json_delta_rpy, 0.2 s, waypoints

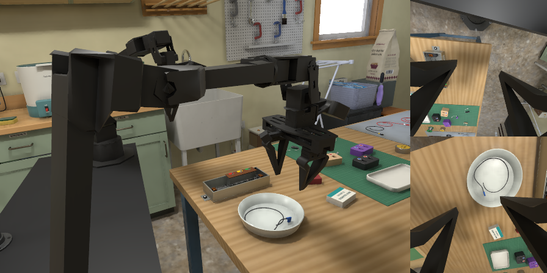R 442 -276 126, -2 2 -100, -13 99 3, 66. L 279 72 193, 3 1 -100, 5 100 1, 66. Camera 162 -684 382, 26 91 -33, 95 -29 -7

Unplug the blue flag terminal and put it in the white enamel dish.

{"right": {"position": {"x": -1.0, "y": -1.1, "z": 4.5}, "rotation": {"roll": 0.0, "pitch": 0.1, "yaw": 0.1}}}
